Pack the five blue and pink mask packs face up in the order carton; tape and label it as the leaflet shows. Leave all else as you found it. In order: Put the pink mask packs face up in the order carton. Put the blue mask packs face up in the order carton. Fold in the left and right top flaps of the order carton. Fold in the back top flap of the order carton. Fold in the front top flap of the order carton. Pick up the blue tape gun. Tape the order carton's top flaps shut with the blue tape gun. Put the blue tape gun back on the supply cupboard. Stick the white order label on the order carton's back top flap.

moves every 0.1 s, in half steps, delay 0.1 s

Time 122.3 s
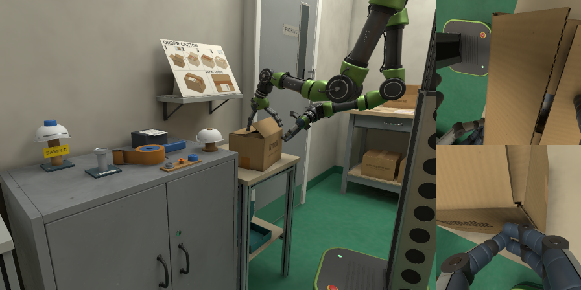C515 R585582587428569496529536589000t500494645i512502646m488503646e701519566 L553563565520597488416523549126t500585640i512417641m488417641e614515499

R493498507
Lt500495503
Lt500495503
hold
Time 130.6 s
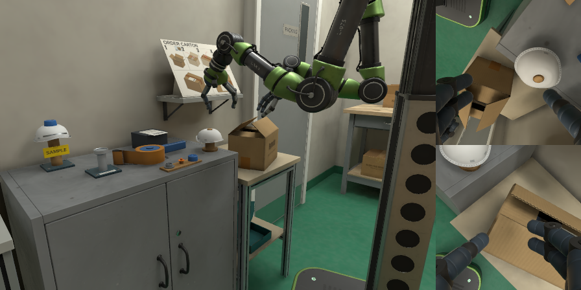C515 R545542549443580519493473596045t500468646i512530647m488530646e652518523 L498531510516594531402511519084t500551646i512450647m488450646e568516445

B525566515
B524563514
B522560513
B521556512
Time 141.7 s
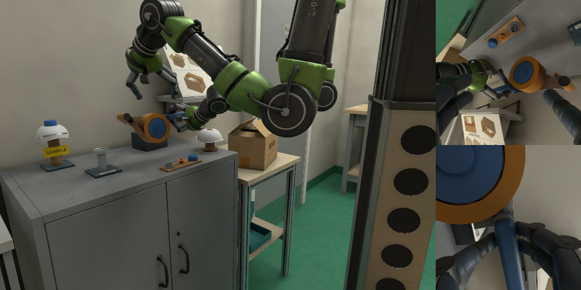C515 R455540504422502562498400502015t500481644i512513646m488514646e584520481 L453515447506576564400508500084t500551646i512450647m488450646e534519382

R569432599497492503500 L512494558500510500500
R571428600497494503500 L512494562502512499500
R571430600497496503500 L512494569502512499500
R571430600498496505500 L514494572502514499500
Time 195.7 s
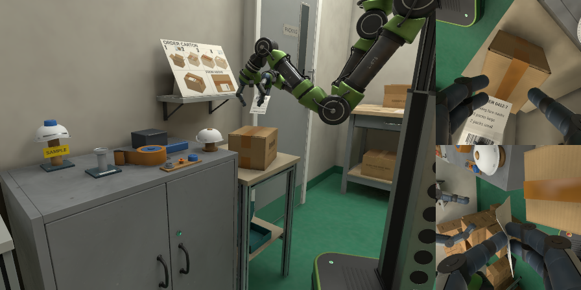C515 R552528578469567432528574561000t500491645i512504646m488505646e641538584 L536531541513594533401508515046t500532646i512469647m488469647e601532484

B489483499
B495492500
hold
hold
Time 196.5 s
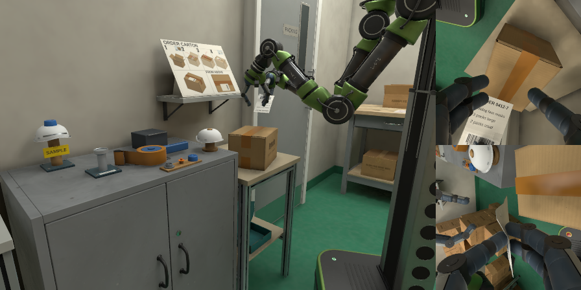C515 R557528583469567432528574561000t500491645i512504646m488505646e647538591 L540531546513594533402508515046t500532646i512469647m488469647e608532490

hold
hold
hold
hold
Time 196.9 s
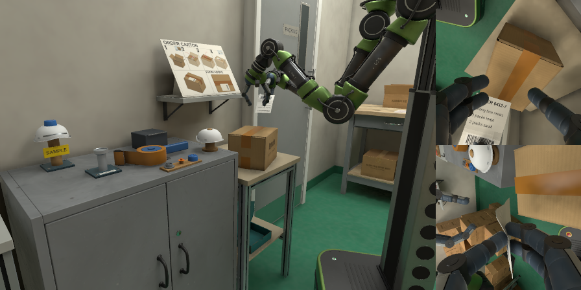C515 R557528583469567432528574561000t500492645i512505646m488505646e647538591 L541531546513594532402508515046t500532646i512469647m488469647e608532491

hold
hold
R502524499 L504518505
R502552499 L503540509
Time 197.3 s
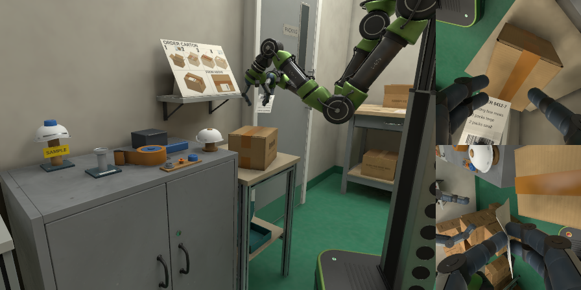C515 R557528583469567432528574561000t500492645i512505646m488505646e647538591 L541531546513594532402508515046t500532646i512469647m488469647e608532490

R501584497500502500500 L506564517
R501598497 L508578523
R501592497 L511578528
R501578497 L515572531
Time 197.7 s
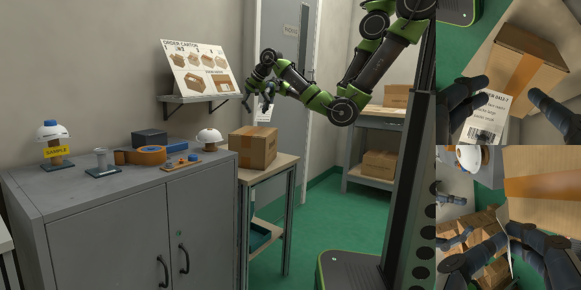C515 R557541583469567432528574560000t500492645i512505646m488505646e651540589 L541542549513594532402508515046t500532646i512469647m488469647e612534489

R502562499 L517562532
R503554503 L517554532
R508550512 L517542530
R511548520 L513536527
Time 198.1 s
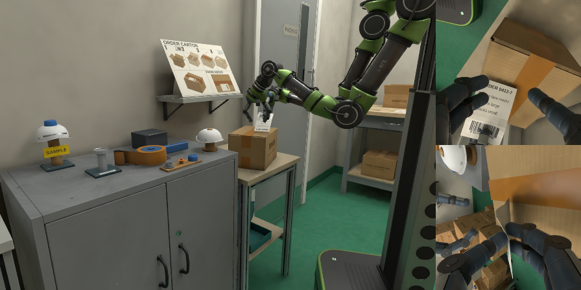C515 R557552583469567432528574560000t500492645i512505646m488505646e653541587 L544552554513594532402508515046t500532646i512469647m488469647e617536489

R514546523 L513532525
R513544521t500508496m500496499 L511530521
R510538518 L510524518
R508528512 L511516513
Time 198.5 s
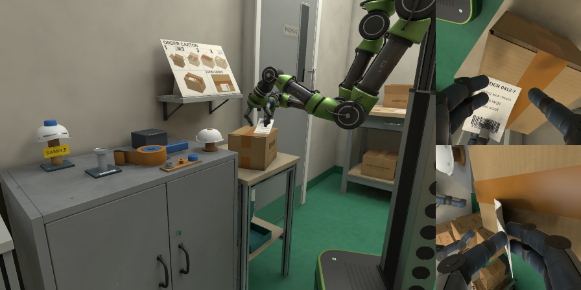C515 R559560587469567432528575560000t500492645i512505646m488505646e654541588 L546558559513594532402508515046t500532646i512469647m488469647e619537489

R504516507 L507510508
hold
R502502499
hold
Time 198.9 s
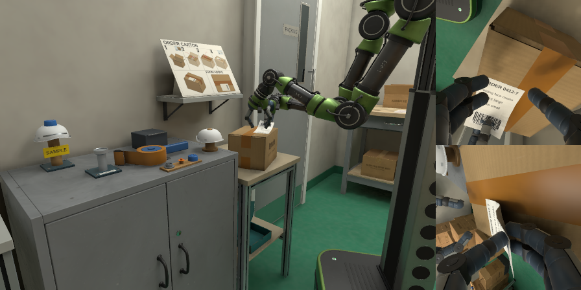C515 R560563588469567432529574560000t500492645i512505646m488505646e654541588 L546559560513594532402508515046t500532646i512469647m488469647e620537489

hold
R498498494501498502500 L508502510
R494498489 L514508523
R492498488500496500500 L518512536
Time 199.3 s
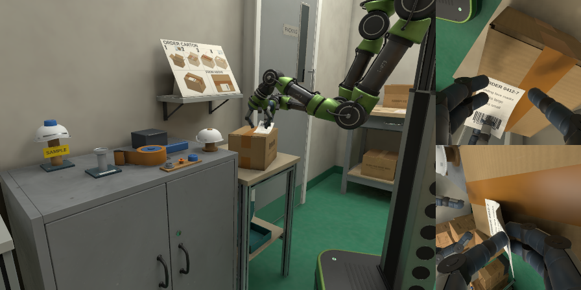C515 R559563588469567432528574561000t500492645i512505646m488505646e654541588 L547560561513594532402508515046t500532646i512469647m488469647e620537489

R492498488 L519514538
R495498491500498500500 L515516531
L512518523
R501498496 L509522514
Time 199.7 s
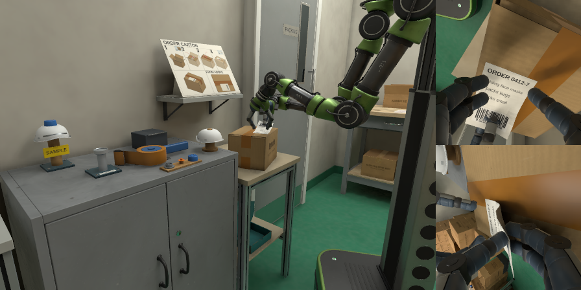C515 R558563587470567432527574561000t500492645i512505646m488505646e652540589 L549562567513594532402508515046t500532646i512469647m488469647e621537491

L508522512
R501498496 L508516512
R501498496 L509508514
R501498496 L510502518
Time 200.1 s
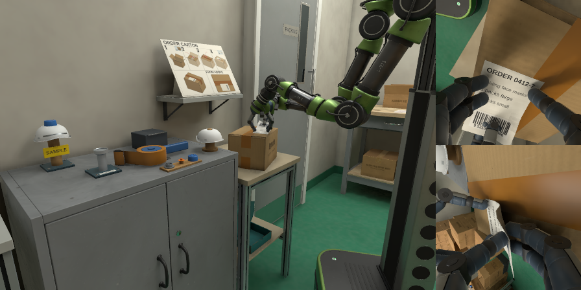C515 R558563586470567432527574561000t500492645i512505646m488505646e652540589 L551566569513594532402508515046t500532646i512469647m488469647e621537492

R501498496 L512498523
R500498494 L515498525
R500500494 L515498525
R500498494 L513500521
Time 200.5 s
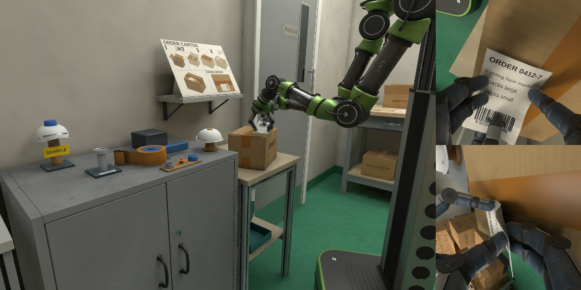C515 R558563586470567432527574561000t500492644i512505646m488505646e652540588 L552566573513594532402508515046t500532646i512469647m488469647e621537493

L510500516
R501498496
hold
hold
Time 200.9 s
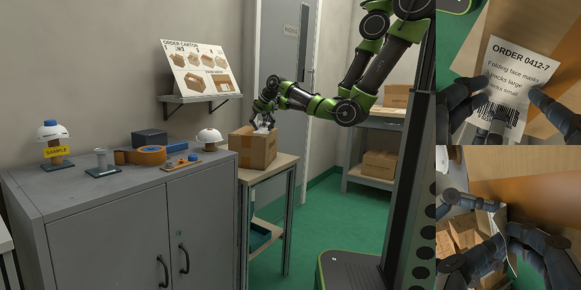C515 R557563586470567432527574561000t500492644i512505646m488506647e652540588 L554566576513594532402508515046t500532646i512469646m488469647e621536495

hold
Rt500504499i500497499m500497499
Rt500501500i500499500m500499500
Rt500498500i500502500m500502500
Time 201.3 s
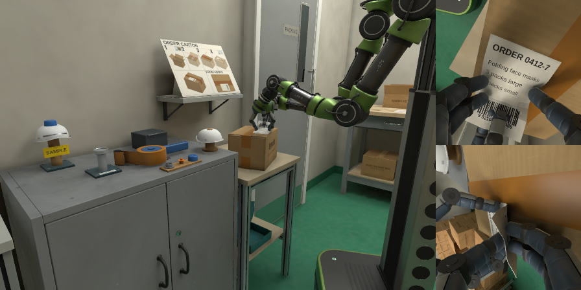C515 R557563586470567432527574561000t500491645i512505646m488506647e652540588 L554566576513594532401508515046t500532646i512469646m488469647e621536495

Rt500497500i500503500m500503500 Li500501500
Rt500496500i500504500m500505500
Rt500492500i500510500m500510500
Rt500495500i500511500m500511500
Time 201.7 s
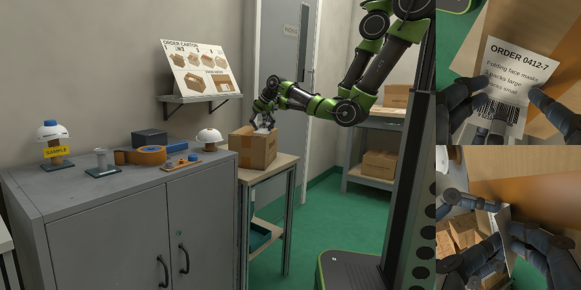C515 R557563586470567432527574561004t500488645i512509647m488509647e652540588 L554566576512594532401508515046t500532646i512469647m488469647e621536495

Rt500496500i500507500m500510500
hold
hold
hold
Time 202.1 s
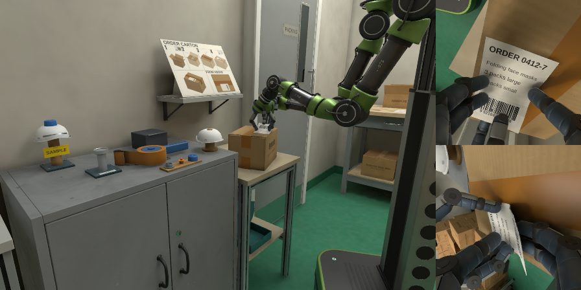C515 R557563586470567432527575561019t500483645i512517647m488519647e652540588 L554566576512594532401508515046t500532646i512469647m488469647e621536495

Ri500499499
Rm500500499
Rm500499499
Ri500499500
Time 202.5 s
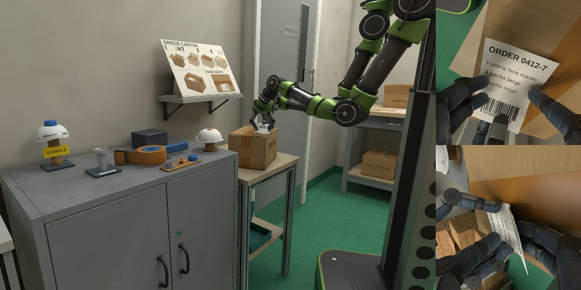C515 R557563586470567432527575561019t500482645i512517646m488520646e652540588 L554566576512594532401508515046t500532646i512469647m488469647e621536495

R504498499m500498500
R505498503
R506498504m500498500
R504498505
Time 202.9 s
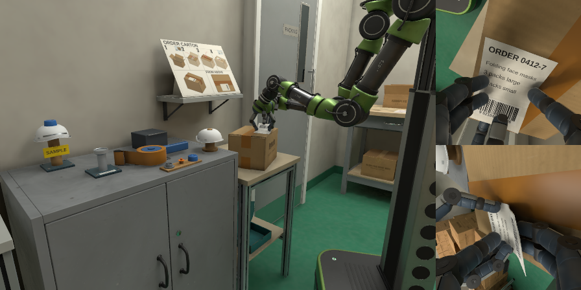C515 R558563586470567432527574561018t500482645i512516646m488518646e652540588 L554566576512594532401508515046t500532646i512469647m488469647e621536495

R504498505m500498500
R504498505 Lt500500499
R504498507m500499500 Li500499500
R508496510
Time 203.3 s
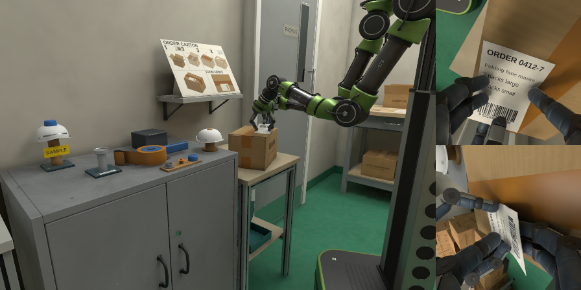C515 R558563587470567432527575561017t500482645i512516646m488516646e652540589 L554566576513594532402508515045t500532645i512469647m488469647e621536495

R511494520m500500501 L502498499t500500501
R514492529t500499500i500501500
R519490538500502500500m500501500
R525482550500510500500t500494500i500506500m500506500
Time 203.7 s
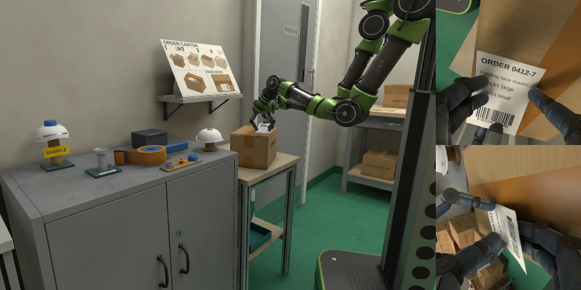C515 R560563590470567432527575561017t500482645i512516646m488516647e652540589 L554566576513594532402508515046t500532646i512469647m488469647e621536495

R534470564500520500500
R548452573500530500500t500493500i500508500m500508499
R562432570500536500500t500492500i500509500m500508499
R572418562500538500500t500493500m500507499
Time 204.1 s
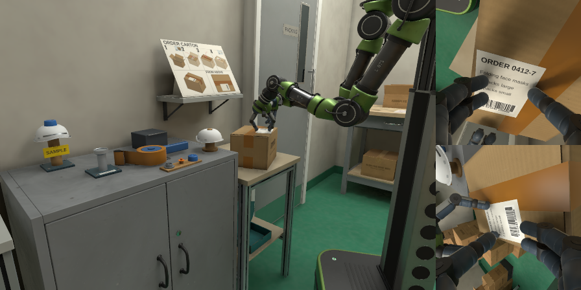C515 R565557601462567436534575557031t500475645i512523646m488523647e656541590 L554566576513594532402508515046t500532646i512469647m488469647e621536495

R577406552500536500500t500490500i500510500m500511500
R572412543500532500500t500494500i500507500m500507500
R560426533500526500500t500492500i500509500m500509500
R541450520500518500500
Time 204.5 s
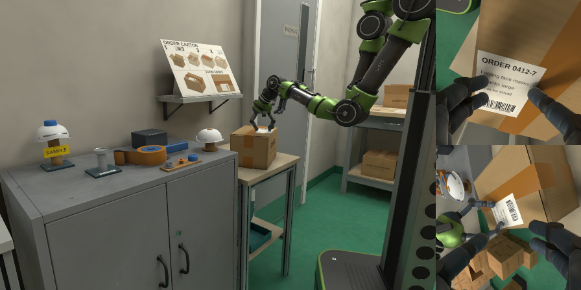C515 R577543610450567445545575549050t500466645i512533646m488533646e665543586 L554566576513594532402508515046t500532646i512469647m488469647e621536495

R522470509
Rt500498500
hold
hold
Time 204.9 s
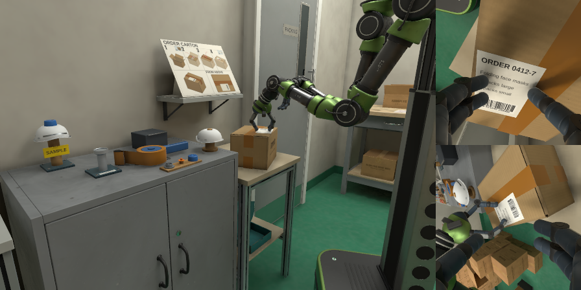C515 R580538613447567448548575547059t500461645i512538646m488538646e667544585 L554566576513594532402508515046t500532646i512469647m488469647e621536495

hold
L505500496500494500500
L509500495500486500500
L511502494501482502500
L511504496501480502500
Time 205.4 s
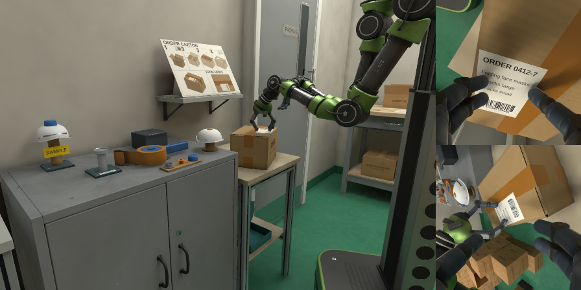C515 R580538613447567448548575547060t500461645i512538646m488538646e667544585 L554566576511594533401508511047t500533646i512469647m488469647e622536495

L509504495500486500500t500499499
hold
L505502496499496498500
Lt500498500
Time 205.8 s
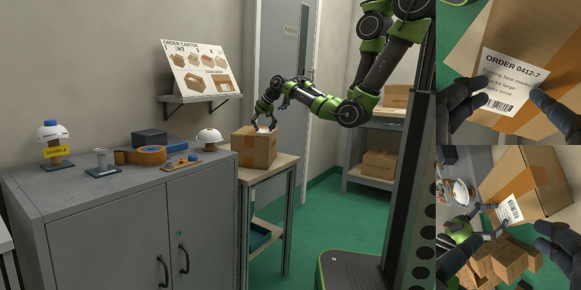C515 R580538613447567448548575547060t500461645i512538646m488538646e667543585 L555566576508594534400507504048t500534645i512469647m488469647e623537494

Lt500497500
hold
hold
Lt500496500
L504502501500500500500
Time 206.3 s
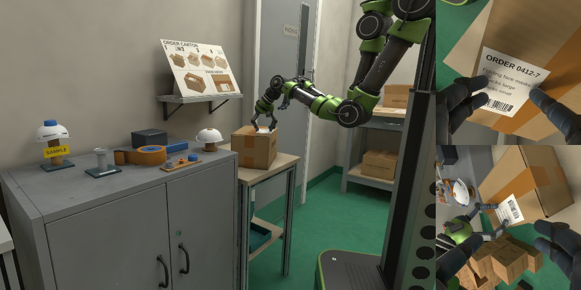C515 R580538613447567448548575547060t500461645i512538646m488538646e667544585 L555566576508594534400507503047t500533645i512469647m488469647e624537494

L506502506501500504500
L510502518
L515502531
L516502541i500500501
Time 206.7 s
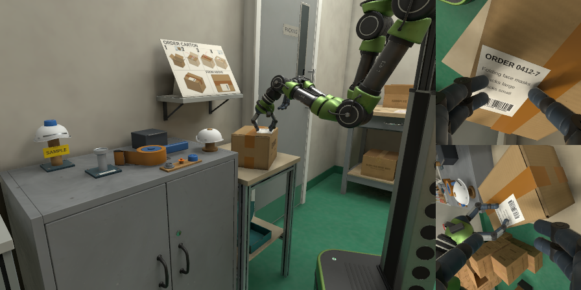C515 R580538612447567448548575547060t500461645i512538646m488538646e667543585 L555566577506594534400506503046t500532646i512469646m488469647e624537494

L518502547
L518502547t500497499
L518502547
L519502549i500498501
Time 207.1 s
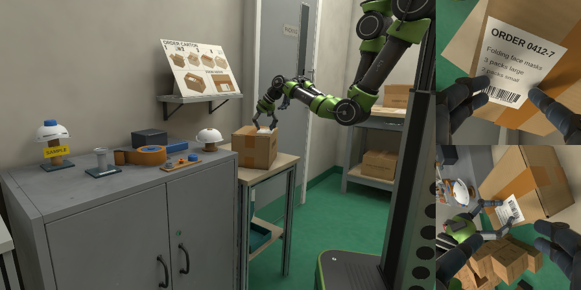C515 R580538613447567448548575547060t500461645i512538646m488538646e667543585 L558566584506594534400505503045t500532646i512470646m488469647e623536498

L519502549t500501500
L517502543i500497501
L514502535t500502501
L510502524
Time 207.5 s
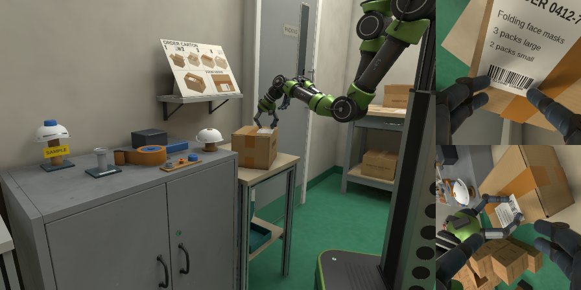C515 R580538613447567448548575547060t500461645i512538646m488538646e667543585 L561566592506594534400506503044t500531645i512471646m488469647e623533503

Li500496501
hold
Li500498500
hold
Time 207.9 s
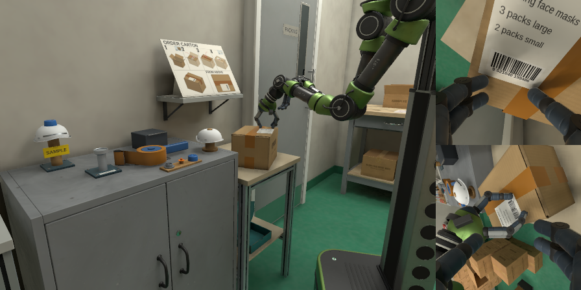C515 R580538613447567448548575547060t500461645i512538646m488538646e667544585 L562566595506594534400505503046t500532646i512468647m488469647e623533505

Lt500501500
Lt500497500i500504500m500503500
L501500497t500494499i500504499m500504499
L502498499t500488497i500509498m500509498
L501496497t500482495i500514497m500514497
L504494499499500498500t500484495i500514497m500514497
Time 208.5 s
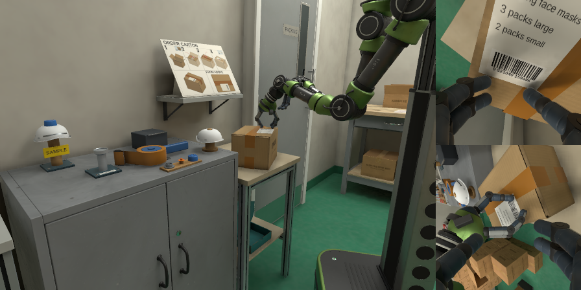C515 R580538613447567448548575547060t500461645i512538646m488538646e667544585 L562566595506594534400506503032t500524644i512474645m488475646e623533505

L504492499t500486495i500513497m500513497
L504490499t500506504i500498502m500498502
L504490499499500498500t500501505i500502503m500502503
L504490499t500505505i500498503m500498503
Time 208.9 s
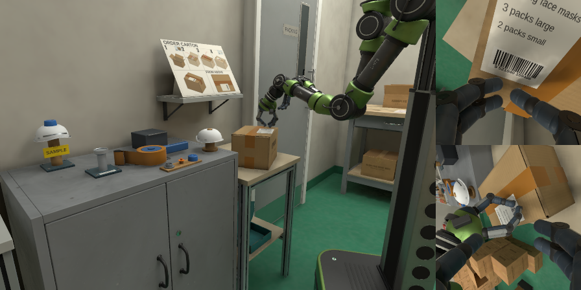C515 R580538613447567448548575547060t500461645i512538646m488538646e667544585 L562565595507594534400506503012t500514642i512484644m488485644e622532505

L504492499499498498500t500499502i500502501m500502501
L503494497t500497500i500504500m500504500
L503500495t500496500
L501506489t500495500i500504500m500505500
